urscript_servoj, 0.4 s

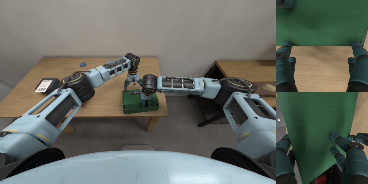R joints 71 30 -92 111 55 -81 77, 438 -44 965, 28 3 -96, 95 11 28, 72, tips 19 -64 131, 19 24 135, -19 27 136, -19 -64 131. L joints 71 4 -82 49 76 -86 -39, 540 30 942, -11 -1 -99, -12 99 0, 112, tips 19 66 132, 19 -67 131, -19 -66 131, -19 66 131. Torso joints 807. Base. Head 0 56. Camera 123 -1 1495, 56 0 -83, 0 -100 0
servoj([1.2450, 0.5161, -1.6125, 1.9305, 0.9561, -1.4179, 1.3508]) # right
rq_move(90) # right
set_thumb([0.019, -0.064, 0.131]) # right
set_index([0.019, 0.024, 0.135]) # right
set_middle([-0.019, 0.027, 0.136]) # right
set_ring([-0.019, -0.064, 0.131]) # right
servoj([1.2425, 0.0682, -1.4340, 0.8571, 1.3340, -1.5089, -0.6720]) # left
rq_move(0) # left
set_thumb([0.019, 0.066, 0.132]) # left
set_index([0.019, -0.067, 0.131]) # left
set_middle([-0.019, -0.066, 0.131]) # left
set_ring([-0.019, 0.066, 0.131]) # left
set_torso([0.807])
set_base([0.000, 0.000, 0.0000])
set_head([-0.0015, 0.9783])

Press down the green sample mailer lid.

servoj([1.2324, 0.4931, -1.6068, 1.8607, 1.1036, -1.4356, 1.2872]) # right
rq_move(92) # right
set_thumb([0.019, -0.062, 0.132]) # right
set_index([0.019, 0.026, 0.135]) # right
set_middle([-0.019, 0.022, 0.135]) # right
set_ring([-0.019, -0.061, 0.132]) # right
servoj([1.2347, 0.0669, -1.4409, 0.8577, 1.3256, -1.4965, -0.6695]) # left
rq_move(29) # left
set_thumb([0.018, 0.060, 0.133]) # left
set_index([0.019, -0.057, 0.135]) # left
set_base([0.000, 0.000, -0.0001])
set_head([-0.0031, 0.9756])
